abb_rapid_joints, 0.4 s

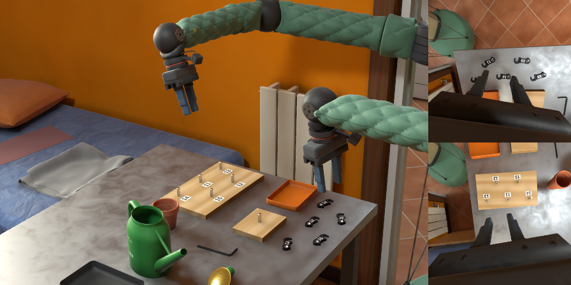R joints 100 43 -93 79 -63 89 -94, 891 -256 209, -14 34 -93, 76 63 11, 32. L joints 100 45 -98 114 -79 93 -4, 677 162 126, -12 7 -99, 95 30 -9, 48. Torso joints 547. Camera 1500 1529 961, -32 -85 -41, -93 37 -3
T_ROB_R: MoveAbsJ [99.8,43.4,-93.2,79.1,-63.0,89.4,-94.4], vmax, fine, tool0;
T_ROB_R: g_MoveTo 32.2;
T_ROB_L: MoveAbsJ [100.1,44.8,-97.6,114.1,-79.2,93.0,-3.8], vmax, fine, tool0;
T_ROB_L: g_MoveTo 47.5;
Set_torso [547.5];

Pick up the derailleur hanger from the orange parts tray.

T_ROB_R: MoveAbsJ [97.5,42.8,-92.5,77.0,-59.2,83.4,-80.4], vmax, fine, tool0;
T_ROB_L: MoveAbsJ [98.9,41.8,-100.0,113.6,-77.8,88.5,31.7], vmax, fine, tool0;
